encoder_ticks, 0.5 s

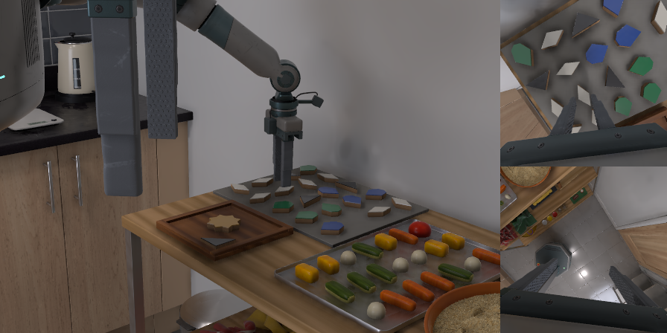R joints -2 120 8 125 118 -78 34, 405 -445 1332, 0 0 -100, 0 -100 0, 128. L joints 69 73 -107 69 99 -53 18, 483 700 908, 0 0 -100, 41 -91 0, 37. Torso joints 916. Base. Camera 521 -952 1487, -7 95 -32, 100 7 1
2024,3408,2142,3465,3389,1160,2438,128,2834,2876,826,2830,3172,1446,2253,37,916,0,0,2048

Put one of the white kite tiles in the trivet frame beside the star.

2025,3408,2142,3465,3389,1159,2438,128,2806,2858,828,2810,3177,1472,2250,37,916,0,0,2048
